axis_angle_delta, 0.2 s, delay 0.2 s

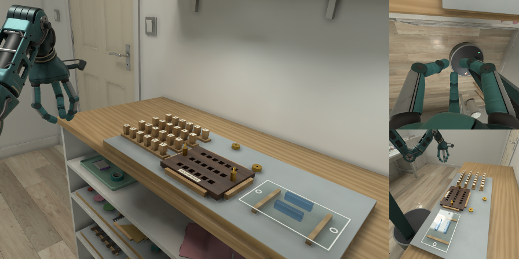R 430 -196 133, -10 -14 -99, -99 12 8, 25, tips 0 -21 153, 18 10 152, -18 10 152. Base. Camera -356 -218 402, 84 -40 -37, -41 -91 6

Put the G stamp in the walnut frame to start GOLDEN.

position: 0.0 -0.1 0.0; gripper: 2.5; thumb: 0.0 0.0 0.0; index: 0.0 0.0 0.0; middle: 0.0 0.1 0.0
base: 9.4 -1.1 -13.9
